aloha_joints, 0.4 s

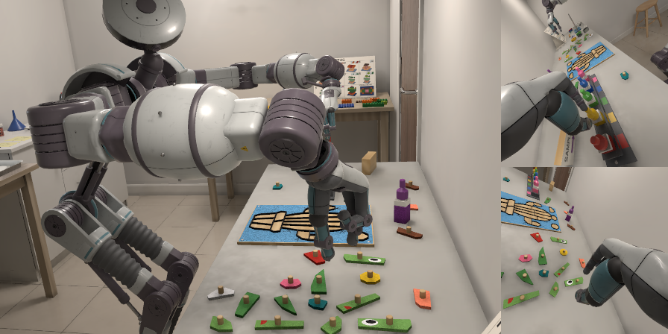R joints 135 73 -100 62 126 -76 -66, 741 -676 194, 0 0 -100, 62 78 1, 25, tips 21 26 154, 23 89 155, 9 54 93. L joints 114 67 -78 103 117 -70 -55, 674 292 146, 1 -1 -100, -7 100 -1, 9, tips 21 -37 154, 24 -77 154, 9 -54 93. Torso joints 342. Base. Camera 766 -1417 557, -21 93 -29, 98 20 -8
[1.983, 1.169, -1.359, 1.795, 2.041, -1.227, -0.958, 0.07, 0.021, -0.037, 0.154, 0.024, -0.077, 0.154, 0.009, -0.054, 0.093, 2.350, 1.271, -1.745, 1.078, 2.203, -1.326, -1.158, 0.21, 0.021, 0.026, 0.154, 0.023, 0.089, 0.155, 0.009, 0.054, 0.093, 0.342, 0.000, 0.000, 0.000]

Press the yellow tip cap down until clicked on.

[1.965, 1.164, -1.369, 1.788, 2.024, -1.217, -0.967, 0.09, 0.021, -0.037, 0.154, 0.023, -0.081, 0.155, 0.009, -0.054, 0.092, 2.350, 1.265, -1.746, 1.073, 2.203, -1.326, -1.156, 0.21, 0.021, 0.026, 0.153, 0.023, 0.089, 0.155, 0.009, 0.054, 0.093, 0.341, 0.000, 0.000, 0.000]
